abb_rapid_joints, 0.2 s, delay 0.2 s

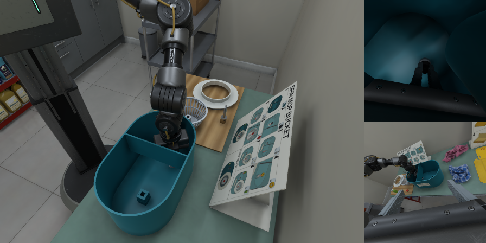R joints 73 65 -43 144 -62 0 -44, 440 -199 461, 47 69 -55, 66 -69 -30, 110. L joints 78 23 -115 70 -59 -1 118, 566 245 45, 0 0 -100, 38 93 0, 14. Torso joints 916. Base. Camera 931 16 705, -54 41 -74, 60 80 0
T_ROB_R: MoveAbsJ [73.4,65.4,-42.7,143.8,-62.2,0.0,-43.8], vmax, fine, tool0;
T_ROB_R: g_MoveTo 110.0;
T_ROB_L: MoveAbsJ [77.6,22.5,-114.7,70.2,-58.7,-1.4,117.7], vmax, fine, tool0;
T_ROB_L: g_MoveTo 14.4;
Set_torso [916.2];
Set_base [0.0,0.0,0.0];

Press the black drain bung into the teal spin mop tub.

T_ROB_R: MoveAbsJ [73.5,64.8,-43.0,143.1,-62.5,-0.1,-44.0], vmax, fine, tool0;
T_ROB_L: MoveAbsJ [75.8,21.6,-115.1,67.1,-57.3,-0.7,116.0], vmax, fine, tool0;
T_ROB_L: g_MoveTo 0.0;
